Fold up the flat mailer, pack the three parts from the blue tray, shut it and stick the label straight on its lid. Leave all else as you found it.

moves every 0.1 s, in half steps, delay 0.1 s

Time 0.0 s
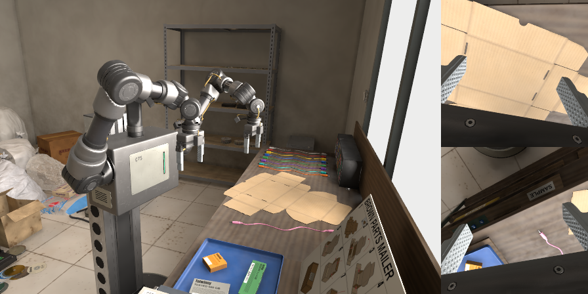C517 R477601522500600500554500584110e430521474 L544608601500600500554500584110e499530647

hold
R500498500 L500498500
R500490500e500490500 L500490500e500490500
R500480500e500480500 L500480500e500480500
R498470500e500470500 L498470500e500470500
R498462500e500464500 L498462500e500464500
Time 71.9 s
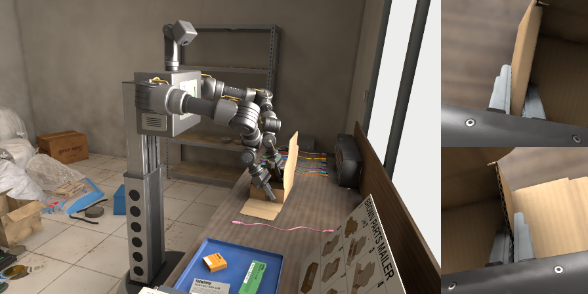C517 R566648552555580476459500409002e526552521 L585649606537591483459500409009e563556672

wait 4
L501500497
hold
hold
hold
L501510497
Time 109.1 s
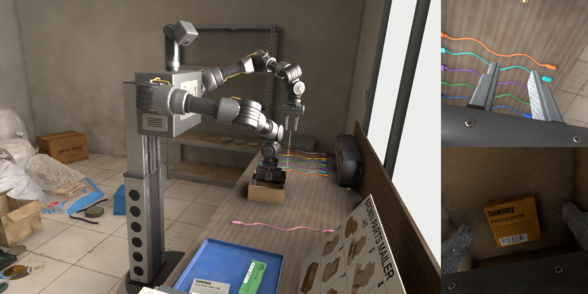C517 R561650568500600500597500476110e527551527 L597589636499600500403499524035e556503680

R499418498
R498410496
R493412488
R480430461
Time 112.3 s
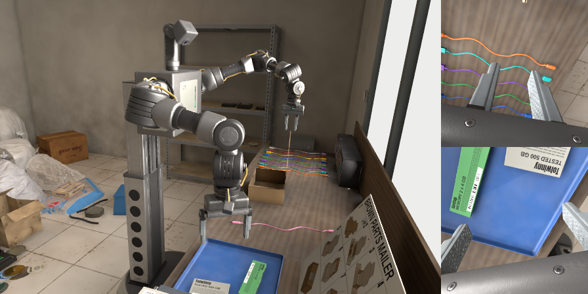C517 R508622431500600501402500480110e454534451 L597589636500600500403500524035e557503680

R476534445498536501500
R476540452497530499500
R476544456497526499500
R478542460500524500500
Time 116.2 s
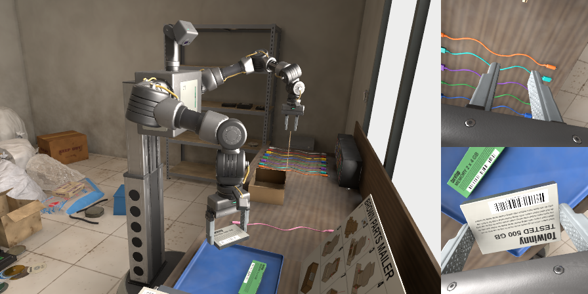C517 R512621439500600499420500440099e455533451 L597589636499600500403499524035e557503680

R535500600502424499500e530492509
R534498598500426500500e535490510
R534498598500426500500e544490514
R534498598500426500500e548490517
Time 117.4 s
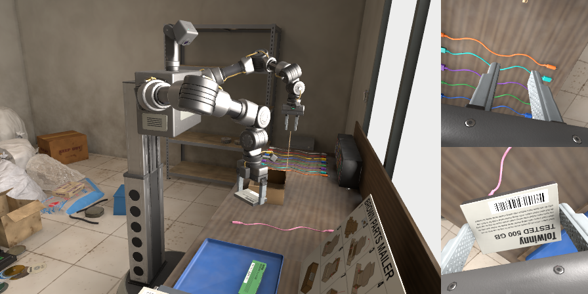C517 R533621500501600500567500426099e487527465 L597589636500600500403500524035e557503680

R534498598500426500500e572490563
R534500598500428500500e569490567
R535500600500446500500e567494572
R535502604502474499500e562500575
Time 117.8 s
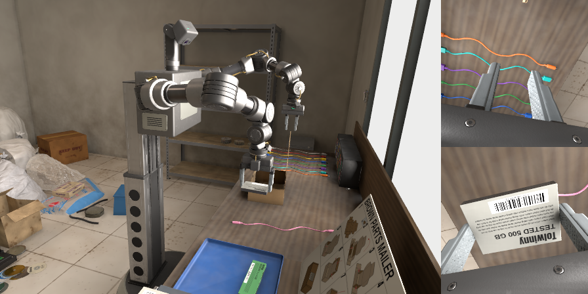C517 R541621520500600500595500470099e502526478 L597589636500600500403500524035e557503680

R536502606
R536504606
R536504606
R535504609
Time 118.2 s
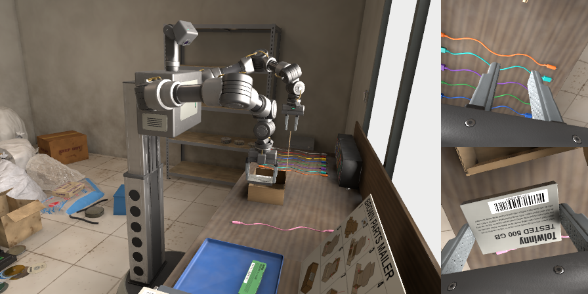C517 R548622542500600500597500476099e515526495 L597589636500600500403500524035e557503680

R537504608
R537504608
R535504604
R535506604
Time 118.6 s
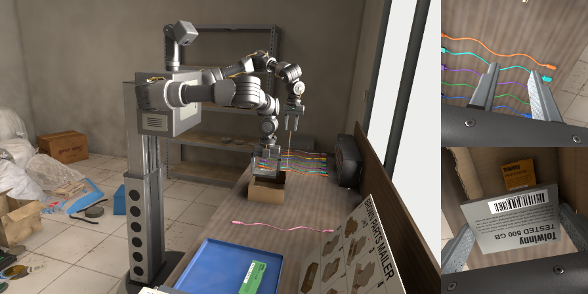C517 R556623565500600500597500476099e525529515 L597589636500600500403500524035e557503680

R534512595
R530520584
R526524568
R522524552
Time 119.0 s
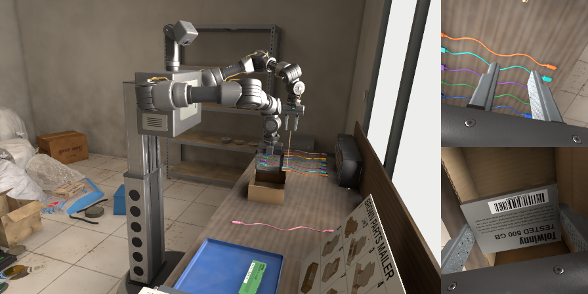C517 R563626584500600500597500476099e529533536 L597589636500600500403500524035e557503680

R515516535
R507506517
hold
hold
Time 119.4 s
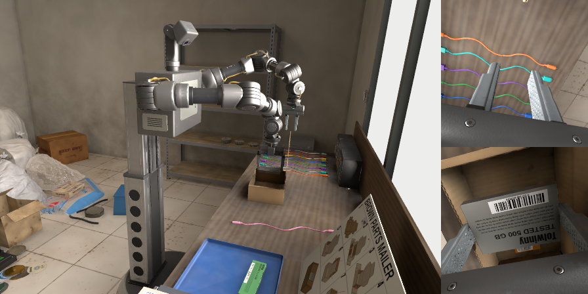C517 R566629590501600500597500476099e529536546 L597589636499600500403500524035e557503680

hold
hold
R501524497498500501500
R503552496
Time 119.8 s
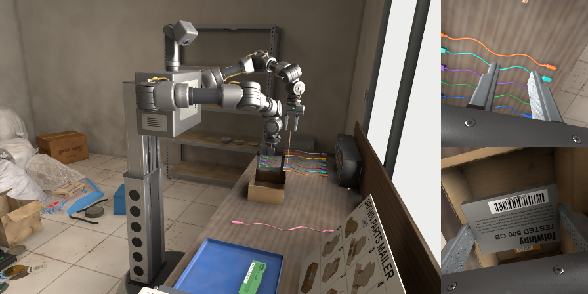C517 R566630590501600500597499476099e529536546 L597589636499600500403500524035e557503680

R503570496
R503570496
R500566500
R498556501500500500500
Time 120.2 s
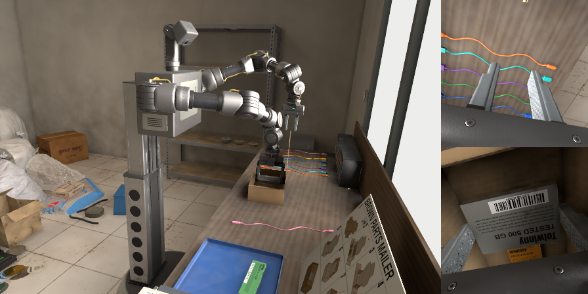C517 R567644589500600500597500476099e529545549 L597589636499600500403499524035e557503680

R498542501
R500528500
R500514500
hold
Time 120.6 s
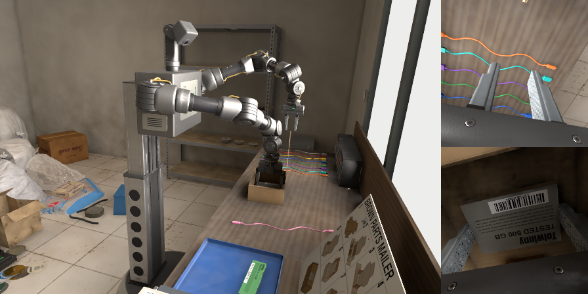C517 R566652590500600500597500476099e528553552 L597589636500600500403500524035e557503680

hold
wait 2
R500500500500500500510
R500500500500500500508
hold
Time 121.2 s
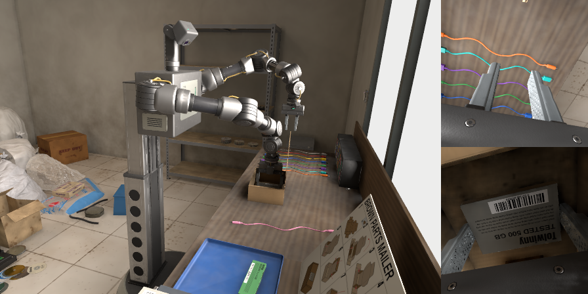C517 R567653589500600500597500476107e528553552 L597589636499600500403500524035e557503680

hold
R500490500
R500472500
R500448500
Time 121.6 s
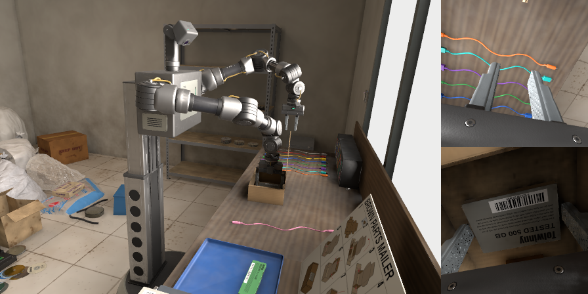C517 R567651589500600500597500476107e528553552 L597589636499600500403499524035e557503680

R498426501
R498412496
R497408495
R489422476
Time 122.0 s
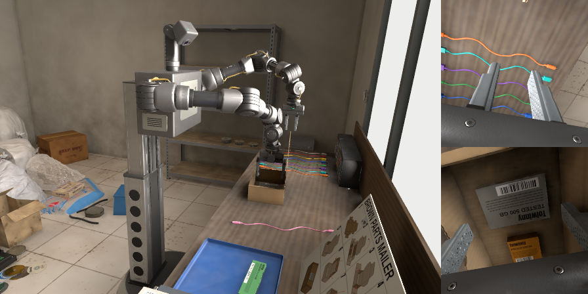C517 R566636589500600500597500476107e529542548 L597589636499600500403499524035e557503680

R477444442
R466468414
R463480400
R459488397
